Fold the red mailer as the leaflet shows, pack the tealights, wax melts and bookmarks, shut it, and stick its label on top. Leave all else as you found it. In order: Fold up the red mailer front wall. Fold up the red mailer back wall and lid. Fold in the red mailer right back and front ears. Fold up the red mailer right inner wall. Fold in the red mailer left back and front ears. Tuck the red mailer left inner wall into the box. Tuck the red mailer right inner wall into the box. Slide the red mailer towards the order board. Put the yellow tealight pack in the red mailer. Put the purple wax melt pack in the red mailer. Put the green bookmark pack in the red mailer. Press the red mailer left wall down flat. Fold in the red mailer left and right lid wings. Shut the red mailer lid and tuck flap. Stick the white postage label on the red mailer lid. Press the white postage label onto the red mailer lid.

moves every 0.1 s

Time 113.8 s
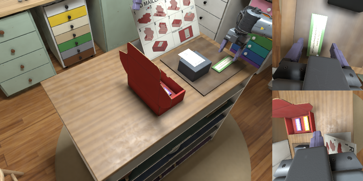C550 R502619463481588456439525575000e503557566 L620681454481597485437499578076e673618394

L498532497500499500500e430490470
L499526497e438488478
L498520496500500499500e454487485
L499511496e476491492
L500504498e492497497
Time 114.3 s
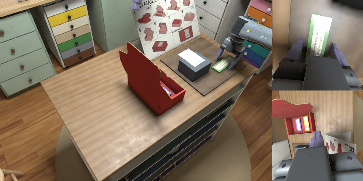C550 R502619463481588456439525575000e503557566 L619692452481597484437500577076e645613383

hold
L500500500500500500496
hold
hold
hold
hold
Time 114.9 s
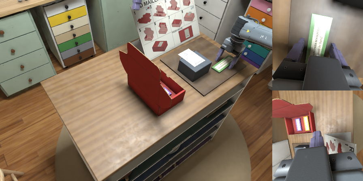C550 R502619463481588456439525575000e503557566 L619692452481597485437500577072e645613383

L500500500500500500496
hold
L500500500500500500496
hold
L499500500500500500496
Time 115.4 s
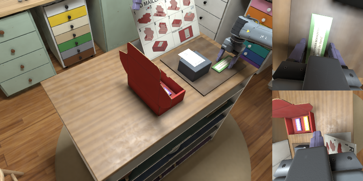C550 R502619463481588456439525575000e503557566 L619692452481597485437500577061e645613383

hold
L500500500500500500496
hold
L500500500500500500496
hold
